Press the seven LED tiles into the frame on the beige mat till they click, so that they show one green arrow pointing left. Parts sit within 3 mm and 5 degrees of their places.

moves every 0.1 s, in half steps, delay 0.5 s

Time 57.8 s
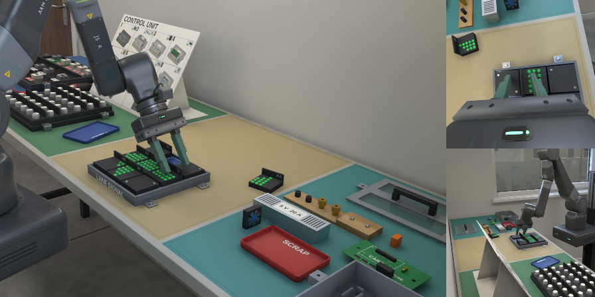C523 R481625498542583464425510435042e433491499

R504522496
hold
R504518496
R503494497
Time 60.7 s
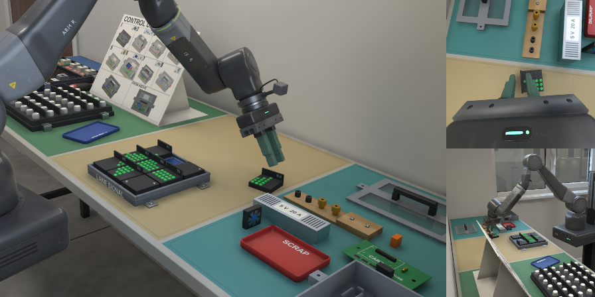C523 R538622507541586470441500420022e458505495

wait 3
R496514499
R497526497
R499530499
R500526500499500499478
R497518500
R497508500
hold
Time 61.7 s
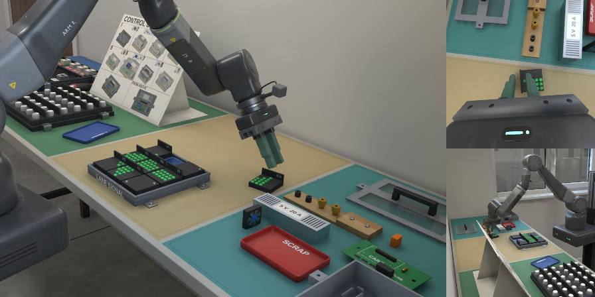C523 R537625506541586470441500420022e459507496

hold
hold
hold
hold
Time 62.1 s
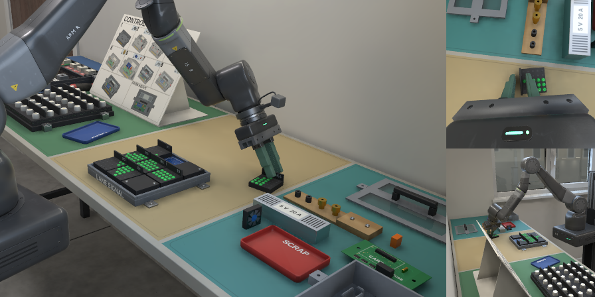C523 R537629507541586469441500420022e461509498

hold
R499484499
R497468500
R489450503500502500500
R476438504500504500500
R453440510500506500500
R429452517500508500500
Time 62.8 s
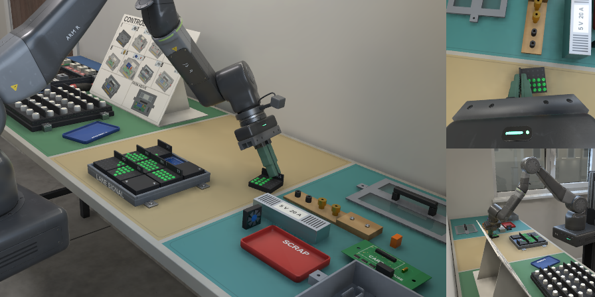C523 R537629506541586469441500420003e461509497

R409466522500510500500
R395476525500510500500
R387484525499512501500
R384490528499514501500
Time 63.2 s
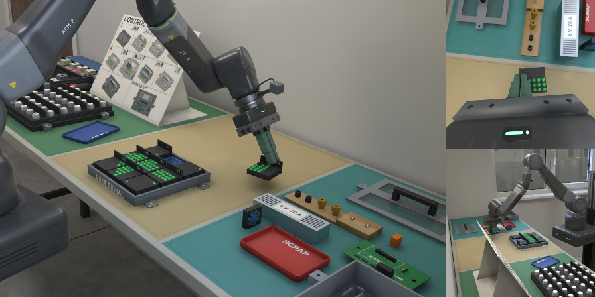C523 R534618507541586469439500421003e453501495

R387496528500512500500
R395502525500512500500
R412510519499510501500
R433516515500508503500
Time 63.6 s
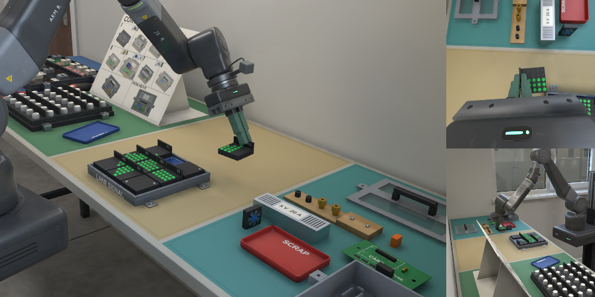C523 R514611513539586466434500425003e440493497

R458520508501506501500
R479520501
R492516500
R497512500
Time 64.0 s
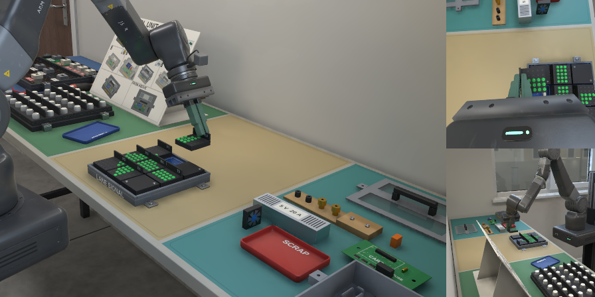C523 R490611518536585462427500432003e428490501

hold
hold
hold
hold
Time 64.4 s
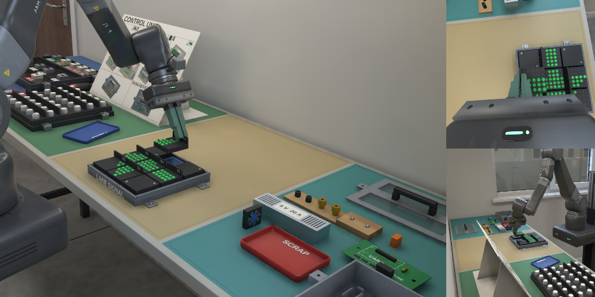C523 R482615520534585461425500434003e426491504

hold
R501498499
hold
R500500497
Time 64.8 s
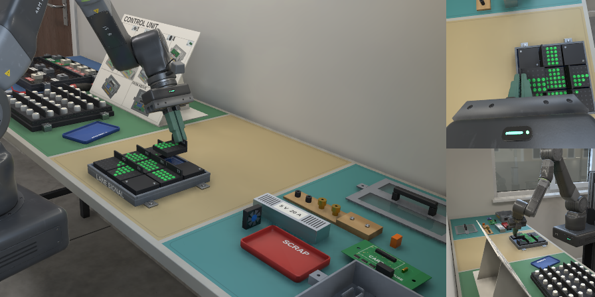C523 R482616521534586461425500434003e426492504

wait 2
R500508497
R499520499
R499526499
R499524499
R500518497
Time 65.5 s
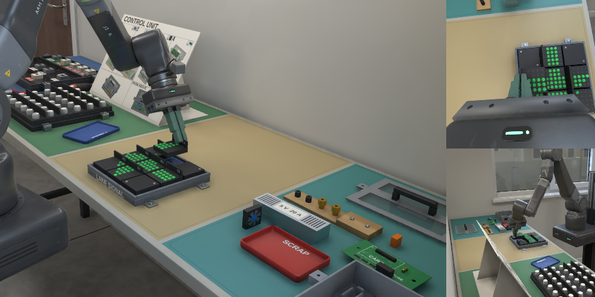C523 R482617520534586461425500434003e427492504

R500516497
R499512499
R499508499
hold
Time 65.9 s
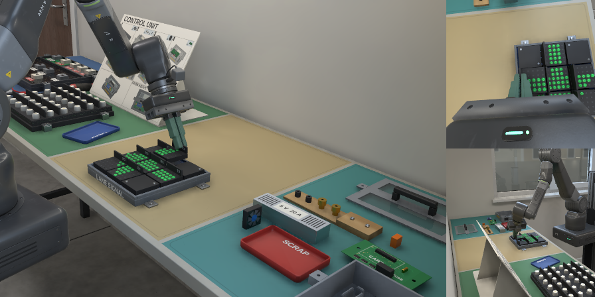C523 R482622520534586461425500434003e428495507

hold
hold
R499500499500500500539
hold
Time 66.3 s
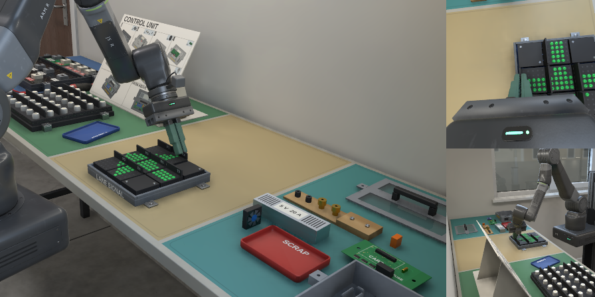C523 R482625520534586461425500434003e429496509

hold
hold
hold
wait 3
R501498499504500496500
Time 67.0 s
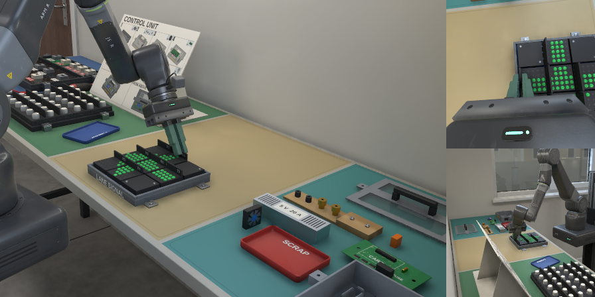C523 R482625520534586461425500434028e429497509

R504496499511500486500
R503500497511500486500
R500512497507500493500
R503520497
R504526496
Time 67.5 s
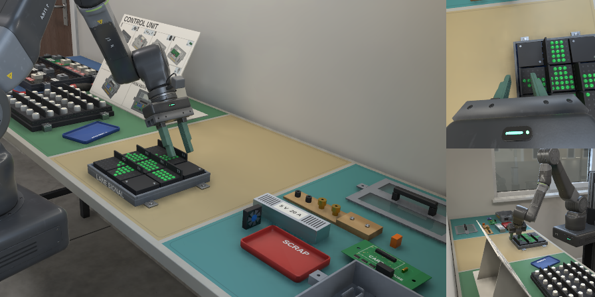C523 R483625521535586462425501434042e429496509

R504526496
R504526496
hold
hold
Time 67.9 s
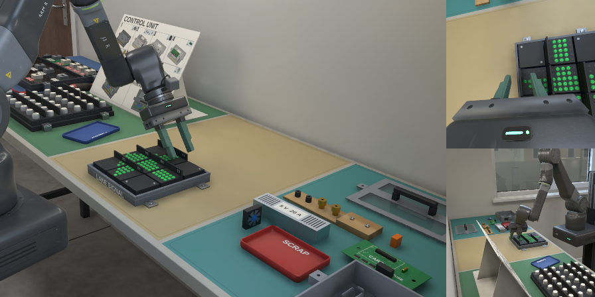C523 R483625520541585466425510434041e429496508

R503496497
R499464499
R496424499
R487400499501500499518
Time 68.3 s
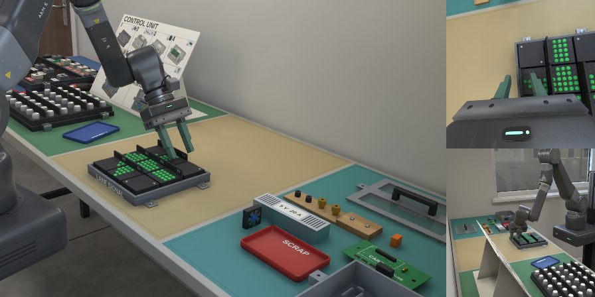C523 R483625520540585465425509434041e429496509

R472396500499500501500
R456402501
R438412503497500503500
R422426504494500506500
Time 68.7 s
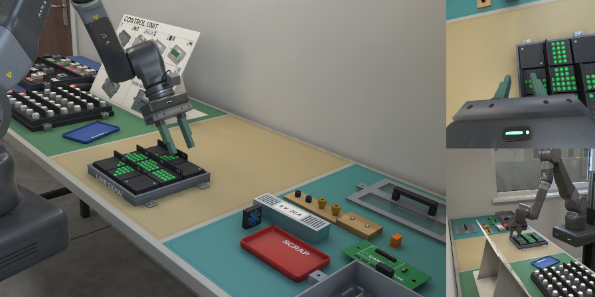C523 R483617520541585466425510434042e426491503

R414440504494500506500
R411454504494500506500
R418470503494502506500
R432482503496502507500
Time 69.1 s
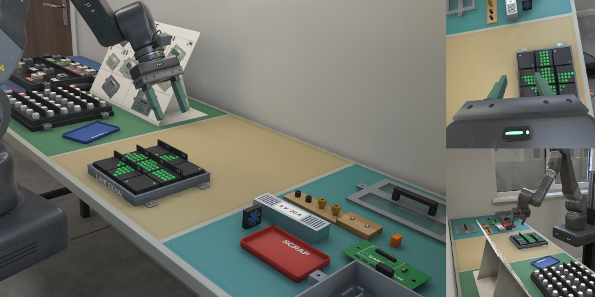C523 R474596521540585466425508434060e414480489

R458496500
R479506499499500501500
R493510499
R497508500
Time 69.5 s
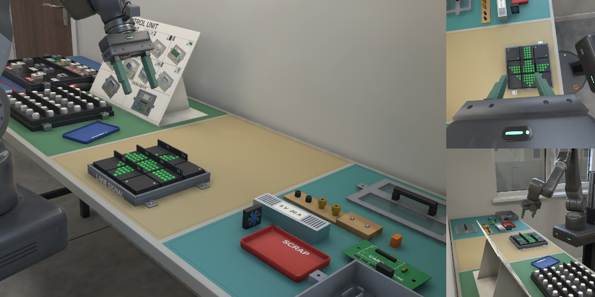C523 R455585522536585462425503434060e404475482

hold
hold
hold
hold
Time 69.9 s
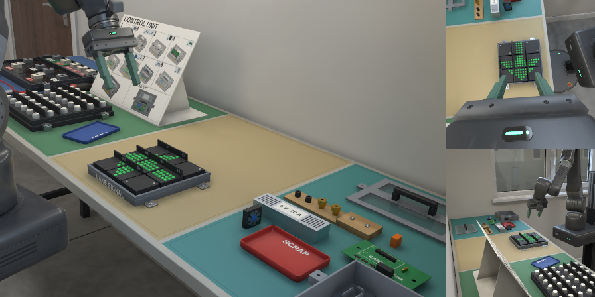C523 R449586522535585461425500434060e402475482

hold
hold
R500500497
hold
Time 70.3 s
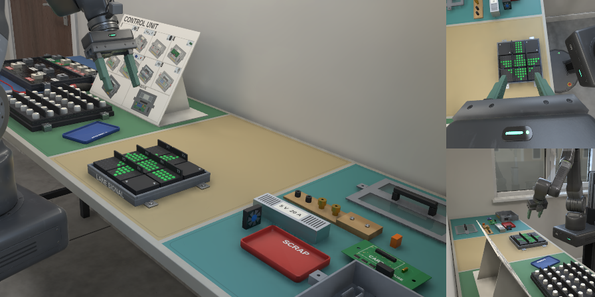C523 R449586522535585461425500434060e402475482

hold
hold
hold
hold
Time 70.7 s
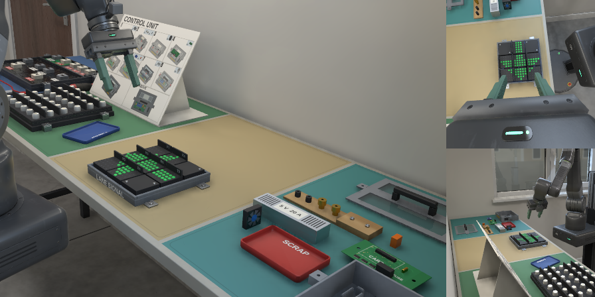C523 R449586522535585461425500434060e402475482

hold
hold
hold
hold
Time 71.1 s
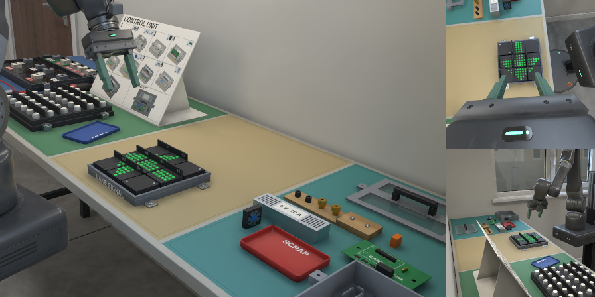C523 R449586522535585461425500434060e402475482

done
